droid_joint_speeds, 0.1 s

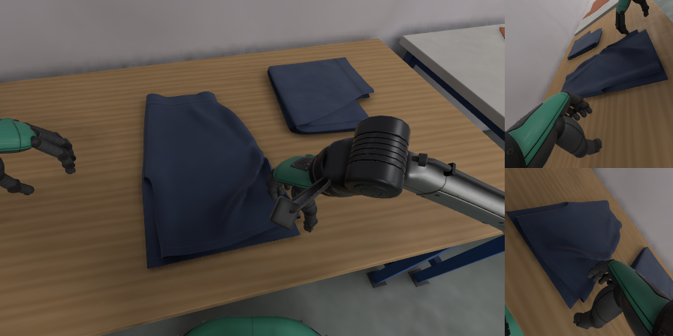R joints 48 48 -54 141 45 -89 40, 350 -70 57, -13 -10 -99, 82 55 -17, 73, tips 15 3 124, 21 91 125, 4 91 125, -13 91 122, -28 93 108. L joints 68 109 -68 124 117 -46 -41, 386 357 105, 1 1 -100, -70 72 -1, 52, tips 15 -14 125, 21 -80 126, 4 -80 125, -13 -81 121, -27 -83 109. Torso joints 210. Base. Head 0 44. Camera 152 0 449, 59 0 -81, 0 -100 0

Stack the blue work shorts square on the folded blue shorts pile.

[-0.08, 0.05, -0.06, -0.03, -0.10, 0.12, -0.03, 0.24, 0.000, 0.000, 0.000, 0.000, 0.000, 0.000, 0.000, 0.000, 0.000, 0.000, 0.000, 0.000, 0.000, 0.000, 0.000, 0.00, 0.00, 0.00, 0.00, 0.00, 0.00, 0.00, 0.46, 0.000, 0.000, 0.000, 0.000, 0.000, 0.000, 0.000, 0.000, 0.000, 0.000, 0.000, 0.000, 0.000, 0.000, 0.000, 0.000, 0.000, 0.000, 0.00, 0.00, 0.00]
